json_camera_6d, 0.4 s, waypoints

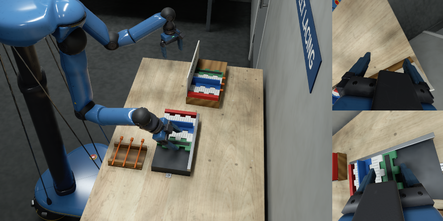R 43 126 1646, 63 45 63, -17 88 -45, 73. L 35 -323 2065, 11 72 68, 83 -45 34, 94. Base. Camera 2150, -1 -73 -68
{"right": {"position": [0.043, 0.126, 1.646], "rotation": [0.756, -0.178, -0.630, -0.169, 0.877, -0.450], "gripper": 0.073}, "left": {"position": [0.035, -0.323, 2.065], "rotation": [-0.552, -0.527, 0.646, 0.826, -0.452, 0.337], "gripper": 0.094}, "base": [0.000, 0.000, 0.000]}

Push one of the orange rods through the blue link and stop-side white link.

{"right": {"position": [0.030, 0.133, 1.594], "rotation": [0.773, -0.149, -0.616, -0.328, 0.738, -0.590], "gripper": 0.073}, "left": {"position": [0.019, -0.331, 2.054], "rotation": [-0.061, -0.697, 0.715, 0.975, -0.196, -0.108], "gripper": 0.070}, "base": [0.000, 0.000, 0.000]}
